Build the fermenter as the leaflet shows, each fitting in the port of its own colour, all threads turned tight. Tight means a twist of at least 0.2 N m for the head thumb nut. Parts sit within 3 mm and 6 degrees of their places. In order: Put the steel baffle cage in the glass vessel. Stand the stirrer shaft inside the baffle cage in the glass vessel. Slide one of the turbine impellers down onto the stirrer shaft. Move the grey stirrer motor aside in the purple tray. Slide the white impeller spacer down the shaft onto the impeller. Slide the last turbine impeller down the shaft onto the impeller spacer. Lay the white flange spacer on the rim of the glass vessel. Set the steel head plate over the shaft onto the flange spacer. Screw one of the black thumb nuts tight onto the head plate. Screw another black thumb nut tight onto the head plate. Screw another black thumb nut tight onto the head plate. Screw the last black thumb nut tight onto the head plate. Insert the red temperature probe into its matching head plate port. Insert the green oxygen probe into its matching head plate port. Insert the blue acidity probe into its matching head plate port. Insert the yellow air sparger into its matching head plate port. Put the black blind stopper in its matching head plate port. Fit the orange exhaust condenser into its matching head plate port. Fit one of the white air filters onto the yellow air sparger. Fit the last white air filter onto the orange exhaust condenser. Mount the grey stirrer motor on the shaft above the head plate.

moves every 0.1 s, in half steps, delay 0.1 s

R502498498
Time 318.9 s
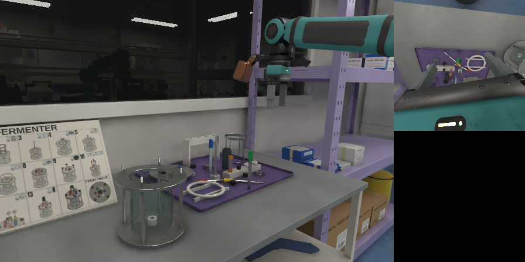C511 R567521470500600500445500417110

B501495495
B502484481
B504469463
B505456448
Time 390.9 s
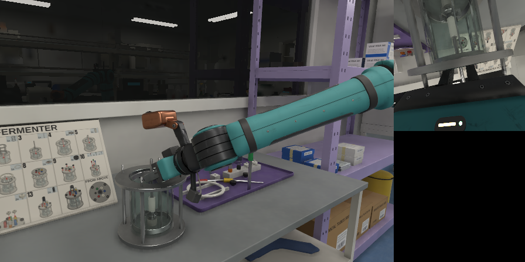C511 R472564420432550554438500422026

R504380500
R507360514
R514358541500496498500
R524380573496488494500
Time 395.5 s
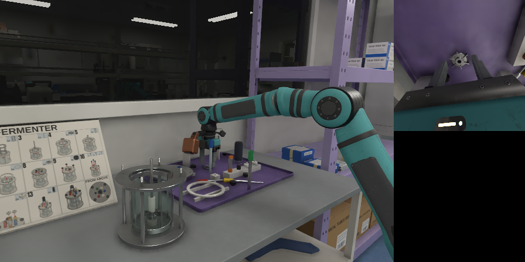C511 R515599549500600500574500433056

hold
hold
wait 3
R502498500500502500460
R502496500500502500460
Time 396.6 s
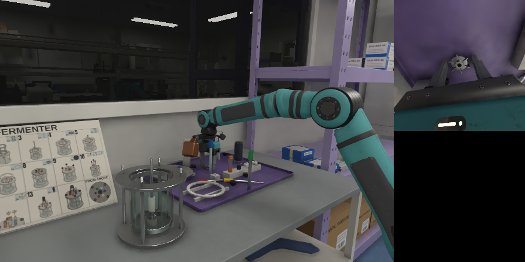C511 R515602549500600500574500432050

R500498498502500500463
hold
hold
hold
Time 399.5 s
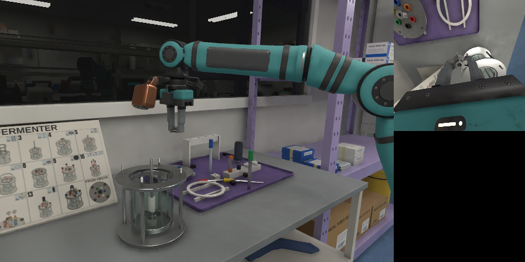C511 R484541456500600501571500430035

R451494341498502500500
R455500354
R460508372
R470514400
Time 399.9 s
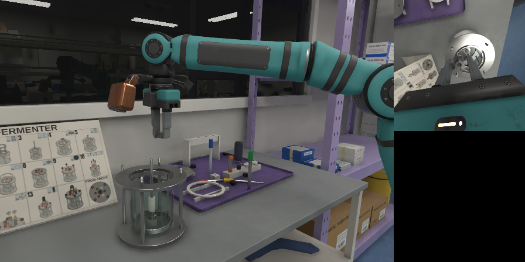C511 R476540431500600501570500429035

R480520431
R490520461
R497512480
hold
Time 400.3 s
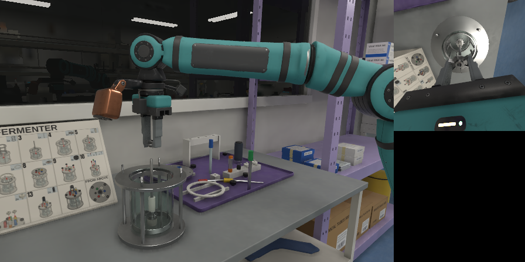C511 R473544420500600500570500429035

hold
hold
hold
R502512500
R502526502
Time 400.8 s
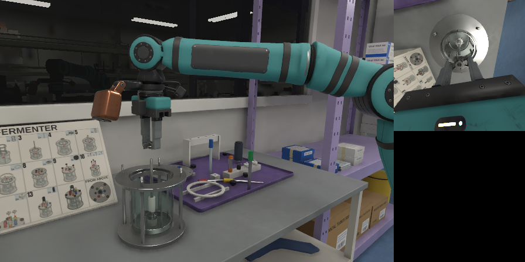C511 R473544419500600500570500429035

R502534502
R502528502
R502516500
hold
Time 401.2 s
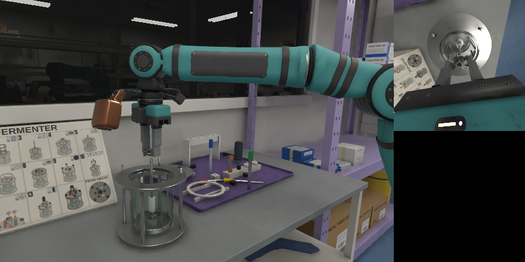C511 R472549419500600500570500429035

hold
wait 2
R502500500
R504504500
R504506500
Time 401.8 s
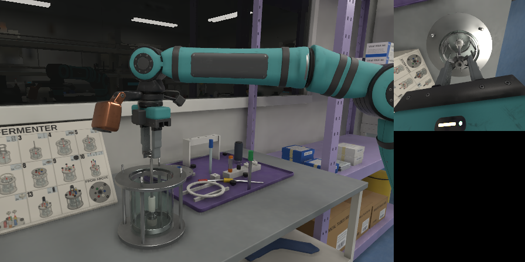C511 R472550419500600500570500429035

R504508500
R502508500
R502510500
R502508500
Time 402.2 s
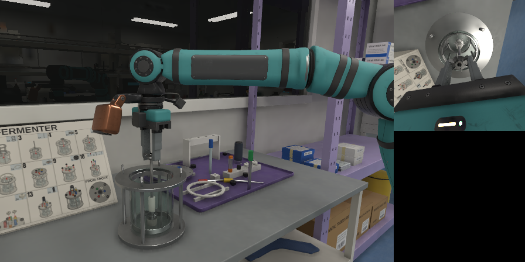C511 R473552419500600500570500429035

hold
hold
hold
R504516500
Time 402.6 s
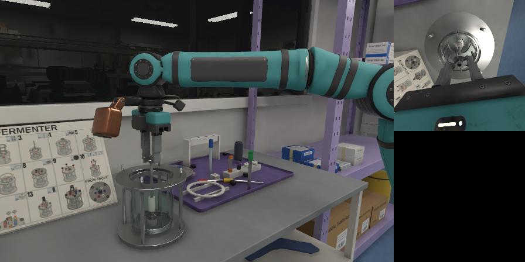C511 R472553419500600500570500429035

R504536500
R502558500
R502566500
R502570500
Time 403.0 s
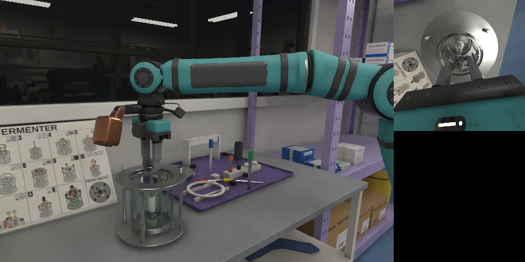C511 R472560419500600500570500429035

R504564500
R502552500
R504536500
R502520500
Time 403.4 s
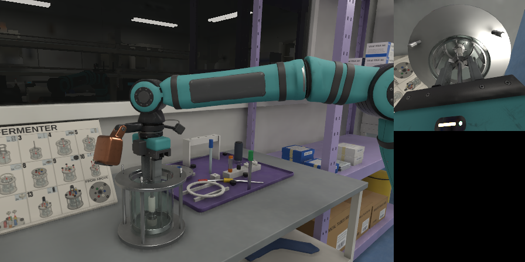C511 R472570419500600500570500429035

hold
hold
hold
hold
R504496500500500502512
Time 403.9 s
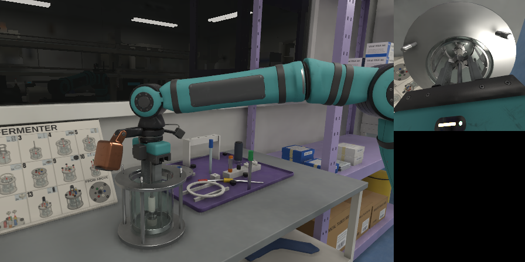C511 R472572419500600500570500429035

hold
hold
hold
R502484500
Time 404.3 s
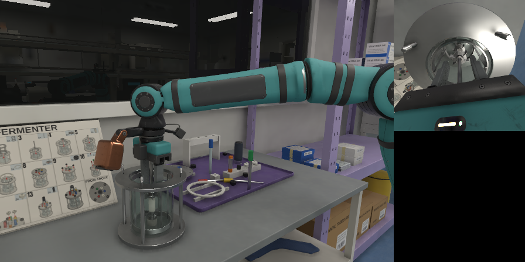C511 R473572419499600500570500429047

R502458500
R502422500
R504384502
R519376521500496500500
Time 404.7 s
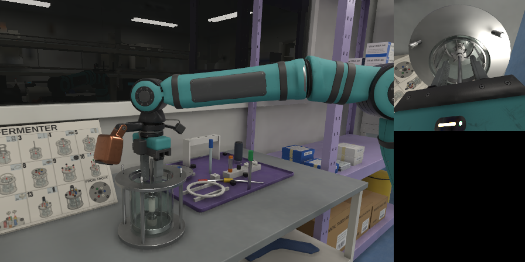C511 R472567419499600500570500429047

R543392554500488500500
R567432588500472500497
R583478609500452500500
R591518621502438498497
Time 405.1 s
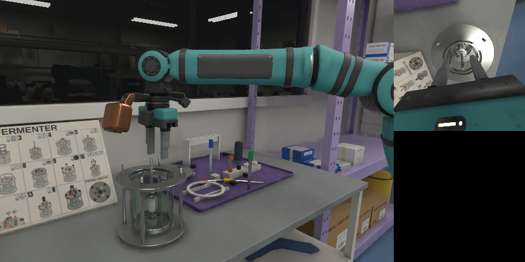C511 R477550426499600500575500433045

R591544621502428498500
R591558621502424500496
R591564621502422500500
R589568619502422500497
